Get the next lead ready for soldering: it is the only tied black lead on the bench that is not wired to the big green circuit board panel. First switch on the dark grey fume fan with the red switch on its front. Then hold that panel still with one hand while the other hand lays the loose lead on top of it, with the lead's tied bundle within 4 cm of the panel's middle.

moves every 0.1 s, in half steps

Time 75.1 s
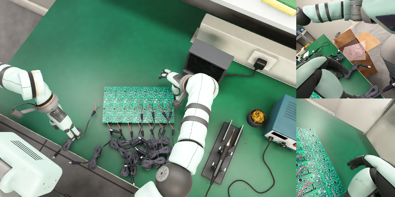C569 R520741350484598491453500588081t512483600i518595601m504595602e516686266 L436731309490598483415501553055t513494605i518428606m504427605e358715353

hold
hold
hold
hold
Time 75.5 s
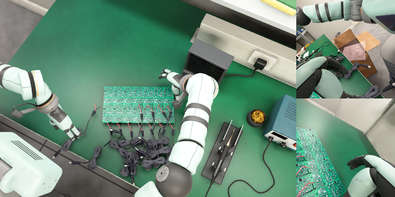C569 R520741351484598491453500588081t512483600i518595601m504595602e516686266 L436731309490598483415501553055t513494605i518428606m504427605e358715353

hold
hold
hold
hold
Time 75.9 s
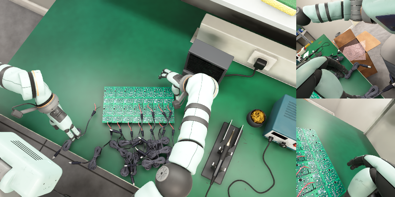C569 R520741351484598491453500588081t512483600i518595601m504595602e516686266 L436731309490598483415501553055t513494605i518428606m504427605e358715353

hold
hold
hold
hold
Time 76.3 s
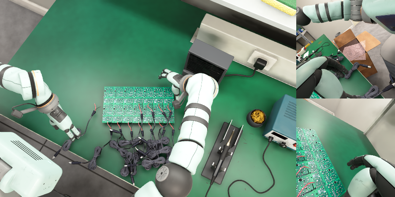C569 R520741351484598491453500588081t512483600i518595601m504595602e516686266 L436731309490598483415501553055t513494605i518428606m504427605e358715353

hold
hold
hold
hold
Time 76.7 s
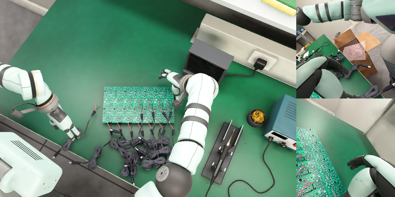C569 R520741351484598491453500588081t512483600i518595601m504595602e516686266 L436731309490598483415501553055t513494605i518428606m504427605e358715353

hold
hold
hold
R498500496t500503502i500497502m500497502 L498518500t500497500i500502500m500503500
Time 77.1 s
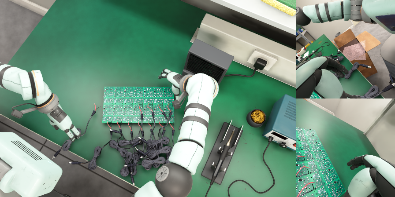C569 R520741350484598491453500588081t512483600i518595601m504595602e516686266 L436731309490598483415501553055t513494605i518428606m504427605e358715353

R498504496t500509504i500492504m500492503 L498540500t500495500i500503500m500505500
R498506498t500513504i500488504m500489503 L498550500500498500500i500503500m500505500
R496506498t500513503i500488503m500489502 L498552498t500496500i500504500m500505500
R496506498i500491501m500490501 L498548498500498500500t500496500i500504500m500505500
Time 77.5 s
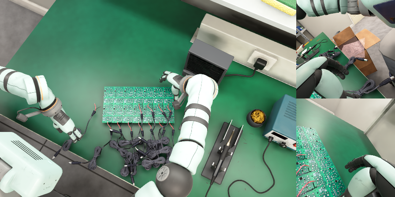C569 R520743350484598491453500588077t512494604i518584605m504585605e516687266 L436742310490598483415501552046t513489605i518431606m504432605e356722353

R498504496t500503500i500490500m500488500 L498542498t500496500i500504500m500505500
R498504496i500488500m500488500 L498536500t500496500i500505500m500505500
R498506498t501500500i500488500m500488500 L498530500t500496500i500505500m500505500
R498506498t500506500i500488500m500488500 L498522498t500496500i500506500m500505500
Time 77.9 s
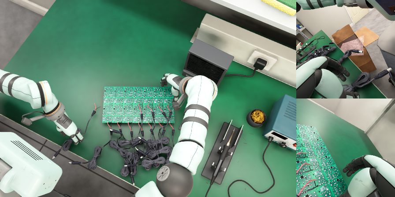C569 R520745350484598491453500588060t513498604i518570605m504570605e516687266 L435751310490598483415501552035t513485605i518437606m504439605e354728352

R498506498t500512500i500488500m500488500 L500516498t500496500i500506500m500505500
R498506496t500513500i500488500m500488500 L500508498t500495500i500506500m500505500
R498506498t500512500i500495500m500495500 Lt500495500i500507500m500505500
R498504498t500512500i500495500m500494500 Lt500495500i500507500m500505500
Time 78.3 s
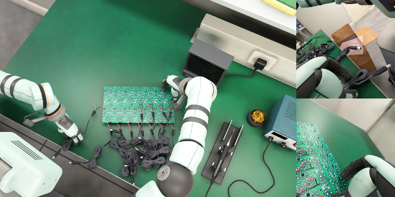C569 R520747350484598491453500588033t513511604i518557605m504557606e516688267 L436753310490598483415501552023t513480605i518444606m504445605e354730352

R496504498t500511500i500497500 L498498500t500495500i500507500m500505500
R498504498t500511500 Lt499495500i500507500m500505500
R498506498t500503499i500496499m500498499 Lt499495500i500507500m500505500
R498506496t500501500i500499500m499500500 Lt500494500i500507500m500505500
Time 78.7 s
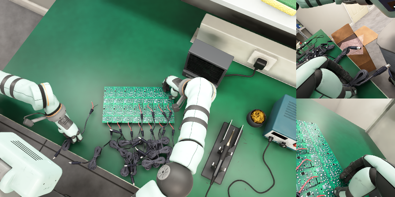C569 R520749351484598491453500588018t513523604i518553605m504553605e517689267 L435753310491598483415501552012t513475605i518452606m504450606e354730352

R498506496t500501500i500499500 Lt500498500i500504499m500501500
R498506496t500506499i500497499m500499500 Lt501493498i500506498m500502499
Rt501511498i500493498m500497500 Lt501487496i499509496m500503498
Rt501512497i500493498m500497500 Lt502483494i499511495m500504497
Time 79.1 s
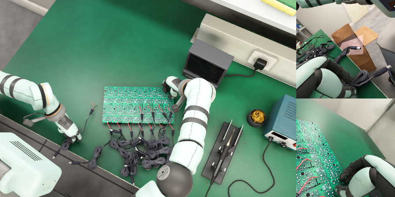C569 R519749351484598492453500588011t513527603i518550604m503551604e517689267 L435753310491598483415501552010t513474605i518453606m504451605e354730352

Rt500498501i500504501m500503502 Lt501484495m500504498
L500498498t501485495
Rt499493502m500506503
Rm500506503
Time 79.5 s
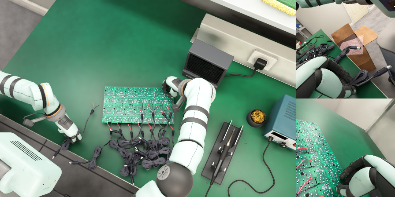C569 R519749350484598492453500588011t513527604i518552605m504550603e517689267 L435753310490598483415501552009t513474605i518453606m504452605e354730352

Rm500507503
Rt500498500m500507503
Rm500507503
Rm499507503
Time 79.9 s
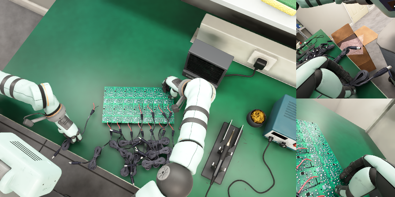C569 R519749350484598492453500588015t513525604i518553605m504552604e517689267 L435753310490598483415501552009t512474605i518453606m504452605e354730352

Rm499507503
Rm499508504
hold
hold
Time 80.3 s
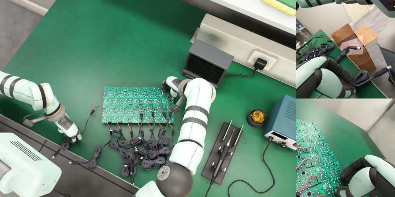C569 R519749350484598492453500588016t513525604i518553605m503553605e517689267 L435753310490598483415501552009t512474605i518453606m504452605e354730352

hold
hold
hold
hold
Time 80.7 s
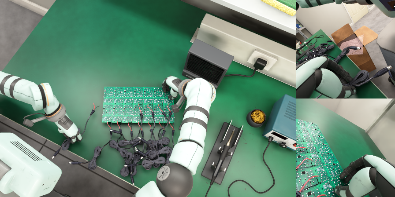C569 R519749350484598492453500588016t513525604i518553605m503553605e517689267 L435753310490598483415501552009t512474605i518453606m504452605e354730352

Rm500508504
hold
hold
hold
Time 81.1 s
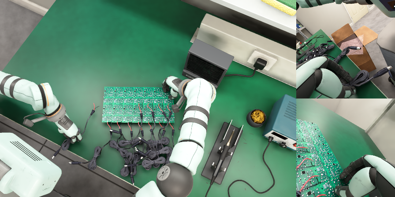C569 R520749350484598492453500589016t513525604i518553605m504553605e517689267 L435753310490598483415501552009t512474605i518453606m504452605e354730352

Rm499508503
hold
hold
hold
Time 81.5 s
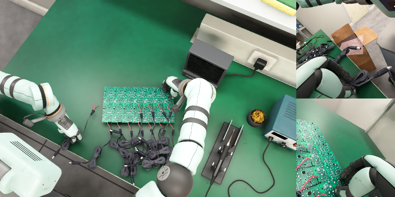C569 R519749350484598492453500589016t513525604i518553605m503553605e517689267 L435753310490598483415501552009t512474605i518453606m504452605e354730352

Lt503485495
hold
hold
hold
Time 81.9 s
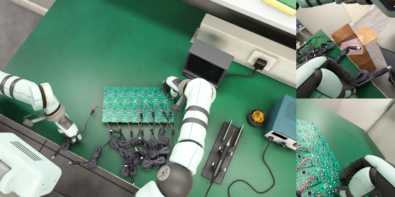C569 R519749350484598492453500588016t513525604i518553605m503553605e517689267 L435753310490598483415501552009t513474605i518453606m504452605e354730352

hold
hold
hold
hold
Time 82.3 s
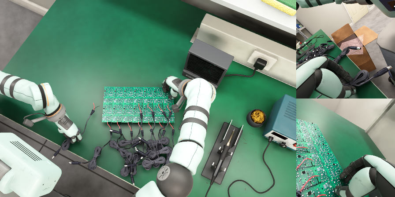C569 R519749350484598492453500588016t513525604i518553605m503553605e517689267 L435753310490598483415501552009t513474605i518453606m504452605e354730352

hold
hold
hold
Rm500509502
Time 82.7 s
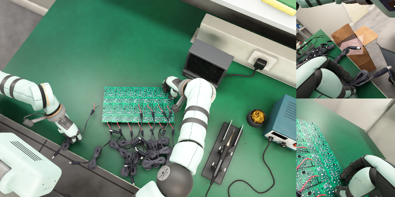C569 R519749350484598492453500588016t513525604i518553605m503553605e517689267 L435753310490598483415501552009t513474605i518453606m504452605e354730352

hold
hold
hold
Rt500503500i500498500m500501501
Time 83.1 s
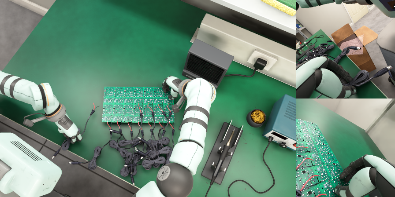C569 R520749350484598492453500589017t513525604i518553605m504555605e517689267 L435753310490598483415501552009t513474605i518453606m504452605e354730352

Rt500507499i500495499m500498500
Rt501511497i500493498m500496499
Rt500498500i500502500m500500501
hold
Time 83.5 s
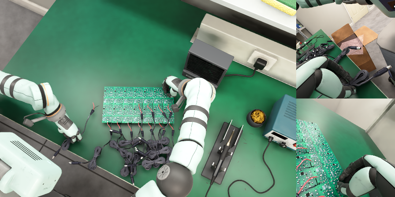C569 R519749351484598492453500588006t513532603i518548604m504552604e517689267 L435753310491598483415501552009t513474605i518453606m504452605e354730352

R500504496t499493502m500503502 L500496498
L500482498
Rm499503502 L500462500
L500452500500492500500
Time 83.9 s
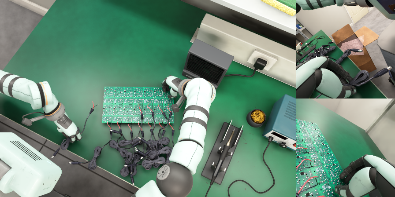C569 R519749351484598492453500588015t513526604i518553605m504552604e517689267 L435749310491598483414501552009t513474605i518453606m504452605e355727353

Rm499504503 L502450500500484500500
L506450503500476500500
L510452505500470500500
Rm500504503 L513458509500466500500
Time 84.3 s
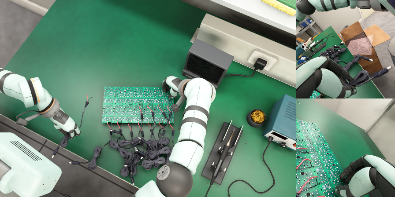C569 R519749351484598492453500588015t513525605i518553605m503552605e517689267 L436740310493598482408501539009t513474605i518453606m504452605e354718353

Rm500505503 L519462512500464500500
L523468514500464500500
L525474516500464500500
Rm499506503 L527480517500464500500
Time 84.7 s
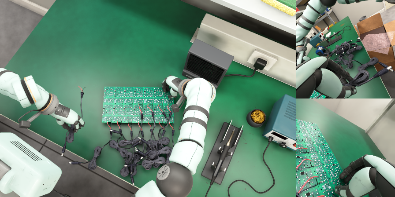C569 R519749351484598492453500588015t512525605i518553605m504552605e517689267 L442732314498598481400500510009t513474605i518453606m504452605e354711352

L529484517500464500500
L530490519500464500500
L530492519500464500500
Rm500507503 L530496519502466498500
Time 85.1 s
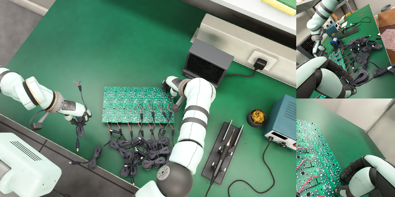C569 R519749351484598492453500588015t512525605i518553605m503552605e517689267 L448730318503598480402500482009t513474605i518453606m504452605e358705351

L529496517502466498500
L529496517500464500500
L529498517500464500500
L529498517500464500500
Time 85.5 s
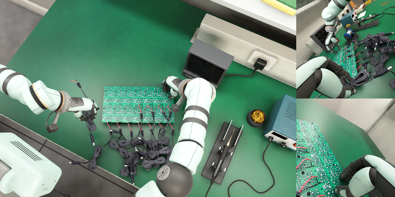C569 R519749351484598492453500588016t512525605i518553605m504553605e517689267 L454730322508598482409500459009t513474605i518453606m504452605e363700350

Rm500507502 L529498517500464500500
L529498517502464498500
Rm499508502 L528498519502464498500
Rm499507503 L528498519500464500500
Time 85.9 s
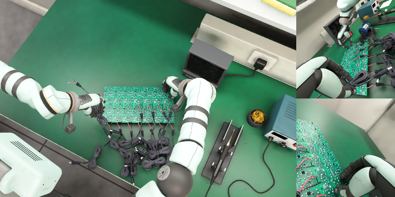C569 R520749350484598492453500588016t513525605i518553605m504553605e517689267 L461730326513598485423500436009t513474605i518453606m504452605e370695348

Rm499507503 L531498517500464500500
L531498517500466500500
L528496519500466500500
L528496519502464500500
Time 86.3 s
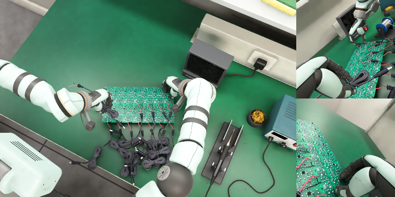C569 R519749350484598492453500588016t512525604i518553605m503554605e517689267 L468730330516598489443499418009t513474605i518453606m504452605e379690344

L531498517502464498500
Rt501499500 L533500517500464498500
L532500519500464500500
L534502521500466500500
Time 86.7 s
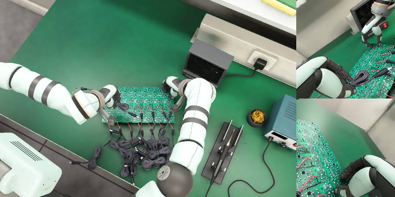C569 R519749350484598492453500588016t513525604i518553605m503554605e517689267 L476730335518598494471500404009t513474605i518453606m504452605e389686338

L534504521500466500500
L534508521502464500500
L538512522502464498500
L540526524500474498500
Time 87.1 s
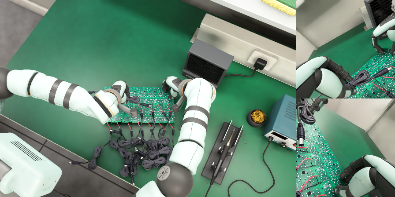C569 R519749350484598492453500588016t513525604i518553605m503554605e517689267 L483732340519598499494500400009t513474605i518453606m504452605e401686331

Rm500507503 L542544526500486500500
L532554523500494500500
Rt499500500 L519556514
L510546505
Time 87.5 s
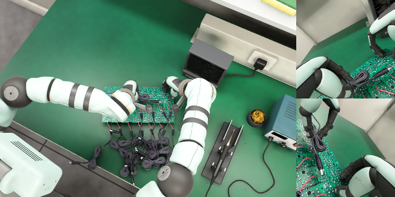C569 R520749350484598492453500588016t513525604i518553605m504554605e517689267 L491743345519598500505499400009t513474605i518453606m504452605e409695328

L502532502
L498518500
hold
hold
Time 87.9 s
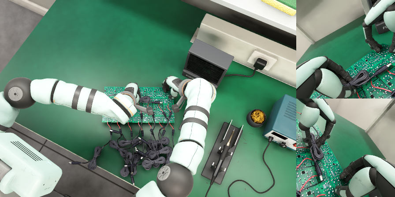C569 R520749350484598492453500588016t513525604i518553605m504554605e517689267 L492748345519598501505500400009t513473605i518453606m504452605e410697329

Rm499506503
Rm499506504
hold
hold
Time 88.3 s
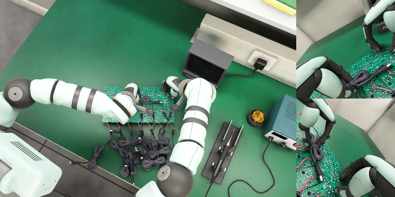C569 R520749350484598492453500588016t512525604i518553605m503554606e517689267 L492748345519598500505500400009t513473605i518453606m504452605e410697329

hold
hold
Rm499507502
hold
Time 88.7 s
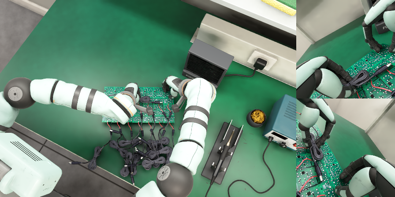C569 R520749350484598492453499588016t512525604i518553605m503553606e517689267 L492748345519598500505500400009t513473605i518453606m504452605e410697329

hold
hold
hold
hold
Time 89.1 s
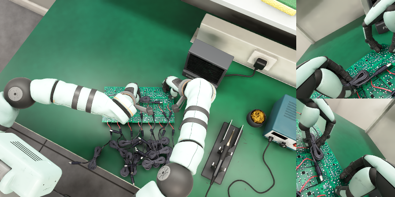C569 R519749350484598492453500588016t512525604i518553605m503554605e517689267 L492748345519598500505500400009t513473605i518453606m504452605e410697329

hold
hold
Rm500507502
hold
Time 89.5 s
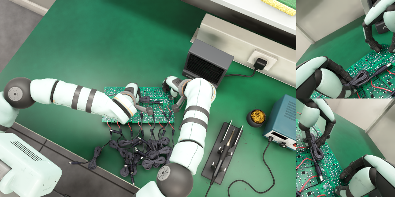C569 R519749350484598492453500588016t512525604i518553605m503554605e517689267 L492748345519598500505500400009t513473605i518453606m504452605e410697329

hold
Rm500506503
hold
hold
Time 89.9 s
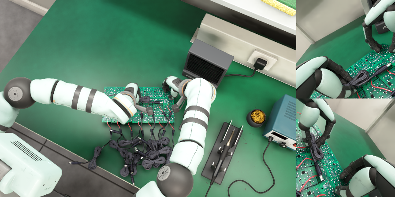C569 R520749350484598492453500588016t512525604i518553605m504554605e517689267 L492748345519598500505500400009t513473605i518453606m504452605e410697329

hold
hold
hold
Rm499506503
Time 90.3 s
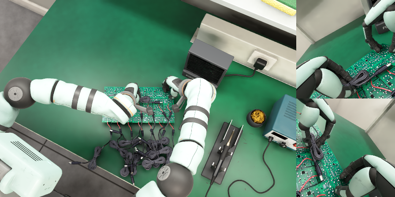C569 R520749350484598492453500588016t512525604i518553605m504554605e517689267 L492748345519598500505500400009t513473605i518453606m504452605e410697329

Lt501487496i499510496m500503499
Lt500495499i499504499m500501500
Lt500501500i500499500m500499500
L498496500t500501500i500499500
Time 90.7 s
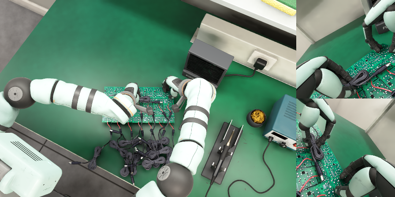C569 R520749350484598492453500588016t512525604i518553605m503554605e517689267 L492748345519598500505500400010t513474605i518452606m504451606e410697329

Lt500502500i500499500m500498500
L498498500t500502500i500498500m500498500
Lt500504500i500495500m500495500
Lt500511500i500488499m500490500
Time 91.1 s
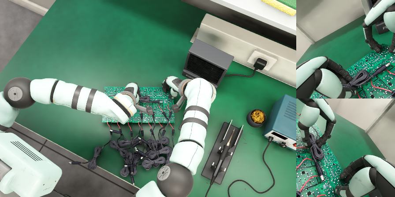C569 R520749350484598492453500588016t512525604i518553605m503554605e517689267 L492748345519598500505500400015t513476605i518449606m504448605e410697329

Lt500513499i500489499m500491500
Lt500512499
Lt500509499
Lm500499500
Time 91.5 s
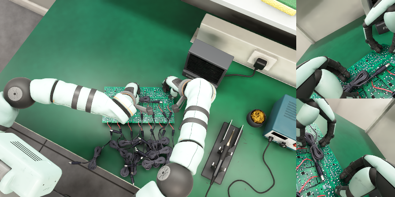C569 R519749350484598492453500588016t512525604i518553605m503554605e517689267 L492748345519598500505499400037t513488604i518438605m503439606e410697329

Lt500503500
Lt500496501
Lt500495501
Lt500495501
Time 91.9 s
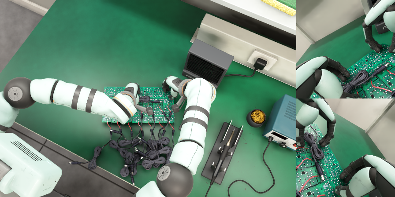C569 R520749350484598492453500588016t512525604i518553605m503554605e517689267 L492748345519598500505499400037t513488604i518438605m503439606e410697329

L498496500t500496500
L498478500t500497500
L496456500
R498504498 L482434502
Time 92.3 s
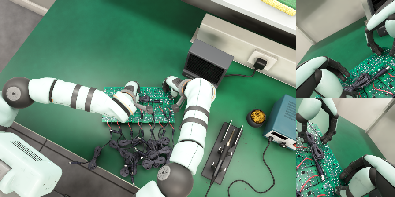C569 R520749350484598492453500588016t512525604i518553605m503554605e517689267 L492743345519598501505500400033t512484604i518438605m503439606e409695328

R498502498 L463420507t500499500
R498488498 L443418511
R498466496 L429426511
R505438490m500502500 L427438511
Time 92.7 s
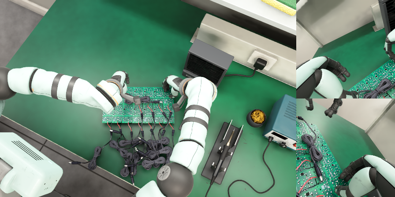C569 R520747350484598491453500588018t512525604i518553605m503558608e516688266 L483729347520598501504500400033t512483604i518438605m503439606e398684332

R514418479m501496498 L435452508
R523416468m501495498 L460472502
R536422459 L484490500
R538438457500500500500m500498499
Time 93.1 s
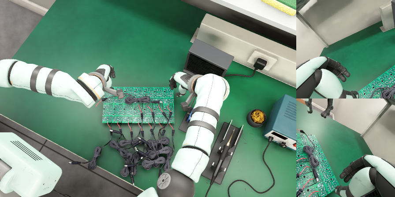C569 R526729344484598492453500588017t512525604i518553605m504555606e517682261 L472720348520598501504500400033t512483604i518438605m503439606e390680334

R534454461
R519472474
R503488488
R496496498
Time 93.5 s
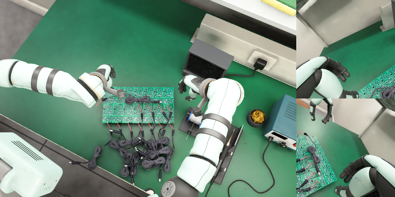C569 R531722339484598492453500589016t512525604i518553605m504554605e518681257 L472721349519598500505500400033t512483604i518438605m503439606e390680334

hold
hold
hold
hold
